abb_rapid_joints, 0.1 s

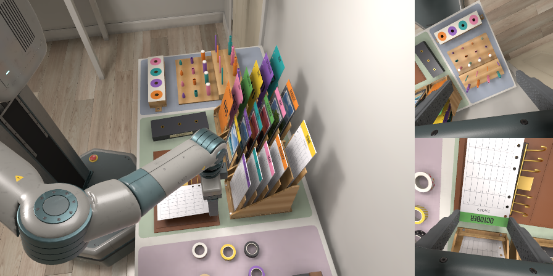R joints 81 28 -106 85 83 -69 42, 646 -160 55, 0 0 -100, -29 96 0, 94. L joints 116 68 -95 111 -74 104 -136, 503 420 420, 0 0 -100, 0 100 0, 128. Torso joints 777. Camera 745 -536 909, -14 55 -82, 98 18 -5
T_ROB_R: MoveAbsJ [80.6,28.3,-105.9,85.5,82.8,-69.1,42.5], vmax, fine, tool0;
T_ROB_R: g_MoveTo 94.4;
T_ROB_L: MoveAbsJ [115.5,67.9,-95.1,110.9,-74.3,103.7,-135.5], vmax, fine, tool0;
T_ROB_L: g_MoveTo 128.0;
Set_torso [777.1];

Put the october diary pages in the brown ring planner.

T_ROB_R: MoveAbsJ [80.4,27.2,-105.7,83.0,85.3,-71.1,40.9], vmax, fine, tool0;
T_ROB_R: g_MoveTo 92.0;
